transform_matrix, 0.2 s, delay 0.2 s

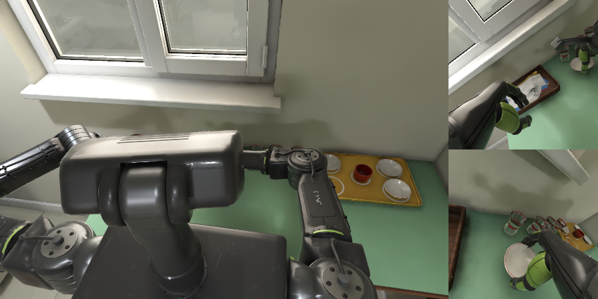R 512 49 53, 8 7 -99, 79 -62 2, 74, tips 15 3 125, 24 94 126, 6 91 125, -10 42 56, -22 42 51. L 409 318 180, 2 -12 -99, -100 5 -2, 21, tips 15 -29 124, 23 -65 126, 7 -65 125, -10 -40 66, -21 -39 60. Base. Camera -108 -97 819, 68 16 -71, 17 -98 -5
right matrix: 0.612 0.787 0.079 0.512 0.784 -0.617 0.068 0.049 0.102 0.020 -0.995 0.053; gripper: 0.074; thumb: 0.015 0.003 0.125; index: 0.024 0.094 0.126; middle: 0.006 0.091 0.125; ring: -0.010 0.042 0.056; little: -0.022 0.042 0.051
left matrix: -0.057 -0.998 0.015 0.409 -0.991 0.054 -0.125 0.318 0.124 -0.022 -0.992 0.180; gripper: 0.021; thumb: 0.015 -0.029 0.124; index: 0.023 -0.065 0.126; middle: 0.007 -0.065 0.125; ring: -0.010 -0.040 0.066; little: -0.021 -0.039 0.060
base: 0.000 0.000 0.000

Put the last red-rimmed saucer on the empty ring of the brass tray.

right matrix: 0.626 0.776 0.079 0.502 0.773 -0.630 0.067 -0.024 0.102 0.019 -0.995 0.061; gripper: 0.059; thumb: 0.016 0.017 0.125; index: 0.023 0.088 0.127; middle: 0.006 0.085 0.125; ring: -0.011 0.042 0.057
left matrix: -0.056 -0.998 0.015 0.409 -0.991 0.054 -0.123 0.318 0.122 -0.022 -0.992 0.180; thumb: 0.015 -0.028 0.124; middle: 0.007 -0.065 0.126; little: -0.021 -0.039 0.059
